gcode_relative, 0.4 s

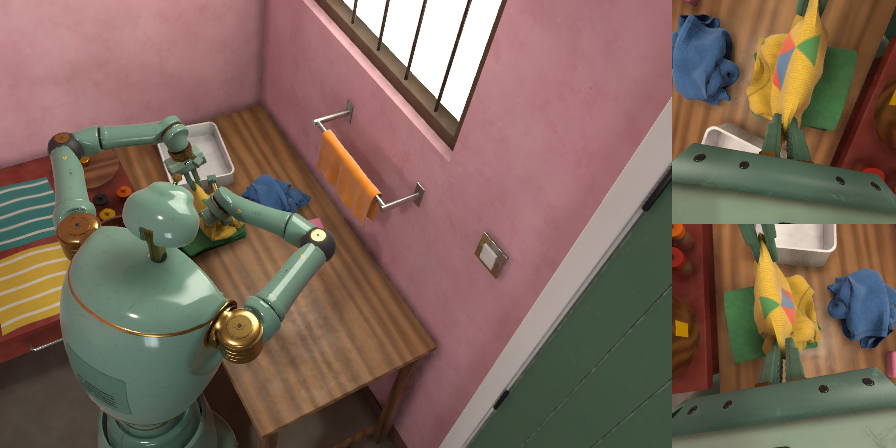R 475 114 156, 35 39 -85, 90 -39 19, 6. L 532 242 154, 6 -30 -95, -90 40 -18, 9. Base. Camera -495 -677 1672, 59 25 -77, 51 -85 12

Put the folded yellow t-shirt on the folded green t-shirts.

T1 G91 G1 X-29.1 Y12.4 Z-29.0 A-0.6 B-1.4 C0.1 S1.4
T2 G91 G1 X-28.4 Y12.0 Z-28.5 A-0.8 B-1.1 C0.2 S4.5
